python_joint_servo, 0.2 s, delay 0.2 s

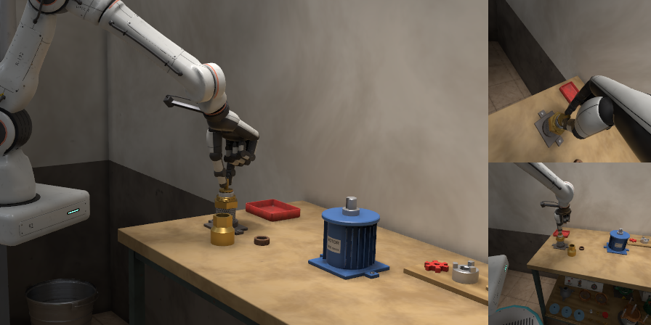R joints -21 16 108 32 56 -110, 514 313 131, 0 0 -100, 7 100 0, 0, tips 20 53 176, 23 81 178, 9 63 89, -14 61 80, -31 60 72. Torso joints 498. Base. Camera 1475 -1476 585, -44 87 -20, 89 46 2
arm.servo_j([-0.367, 0.287, 1.894, 0.557, 0.976, -1.921])
arm.gripper.move(0.000)
arm.move_thumb(0.020, 0.053, 0.176)
arm.move_index(0.023, 0.081, 0.178)
arm.move_middle(0.009, 0.063, 0.089)
arm.move_ring(-0.014, 0.061, 0.080)
arm.move_little(-0.031, 0.060, 0.072)
torso.move(0.498)
base.move(0.000, 0.000, 0.000)

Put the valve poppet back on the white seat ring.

arm.servo_j([-0.366, 0.288, 1.898, 0.562, 0.972, -1.926])
arm.move_thumb(0.020, 0.051, 0.176)
arm.move_index(0.023, 0.082, 0.178)
arm.move_middle(0.009, 0.063, 0.090)
arm.move_ring(-0.014, 0.060, 0.080)
